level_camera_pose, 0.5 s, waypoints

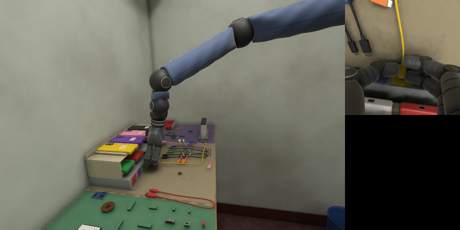R -100 375 693, -16 98 10, -20 7 -98, 6, tips 0 -16 159, 15 10 160, -15 15 161. Base. Camera 1200, -1 23 97, 100 5 0
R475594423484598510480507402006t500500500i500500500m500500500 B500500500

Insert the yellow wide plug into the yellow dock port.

R474594424484598511480507402000t500509495i500493496m500492496
